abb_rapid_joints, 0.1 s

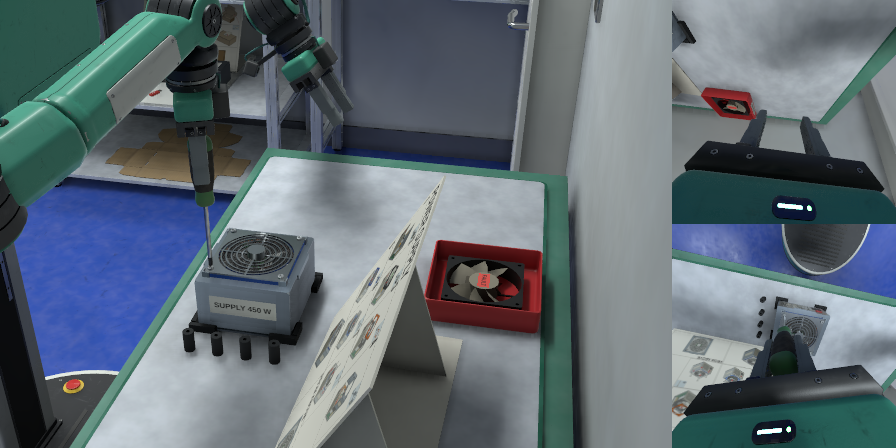R joints 88 48 -75 126 -84 102 -124, 454 -187 266, 1 0 -100, -37 93 0, 29. L joints 93 51 -98 128 54 -75 79, 563 183 202, 57 -5 -82, 8 100 0, 50. Torso joints 680. Base. Camera 859 -1146 795, -19 84 -52, 98 22 0
T_ROB_R: MoveAbsJ [88.2,48.5,-74.8,125.5,-83.7,101.5,-124.3], vmax, fine, tool0;
T_ROB_R: g_MoveTo 28.9;
T_ROB_L: MoveAbsJ [93.0,50.8,-98.0,127.8,53.5,-75.2,78.8], vmax, fine, tool0;
T_ROB_L: g_MoveTo 50.3;
Set_torso [680.4];
Set_base [0.0,0.0,0.0];

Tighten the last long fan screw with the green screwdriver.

T_ROB_R: MoveAbsJ [87.8,48.3,-74.2,125.3,-83.6,101.8,-139.9], vmax, fine, tool0;
T_ROB_R: g_MoveTo 0.0;
T_ROB_L: MoveAbsJ [93.0,50.8,-98.0,127.8,53.6,-75.2,78.7], vmax, fine, tool0;
Set_base [0.0,0.1,0.0];
